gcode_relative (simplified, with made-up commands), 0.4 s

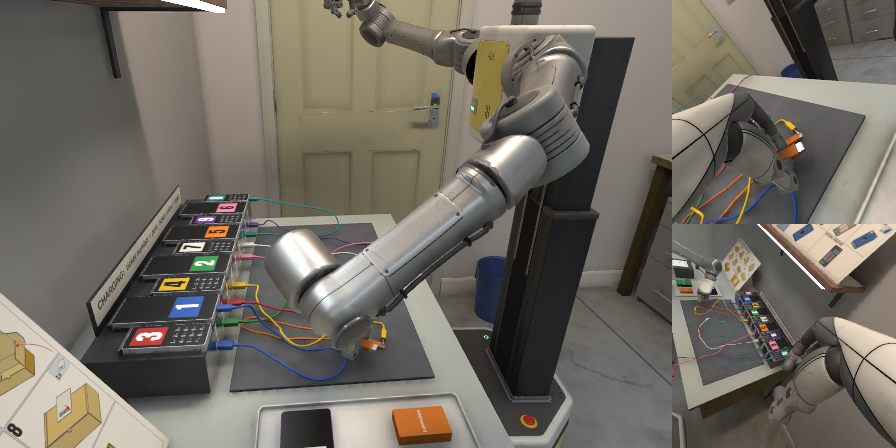R 478 -168 519, -13 12 -98, 72 69 -1, 12, tips 16 31 122, 18 71 124, 7 47 80, -11 44 71. L 470 577 31, -9 -3 -100, 43 90 -6, 3, tips 17 -37 122, 19 -63 123, 7 -49 67, -11 -47 60. Base. Camera 516 1117 487, -1 -91 -41, -100 1 0

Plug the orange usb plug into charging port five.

T1 G91 G1 X0.3 Y0.2 Z-0.1 A0.0 B0.0 C0.0 S11.9
T2 G91 G1 X-24.2 Y8.3 Z11.4 A0.6 B-0.2 C-5.0 S0.0
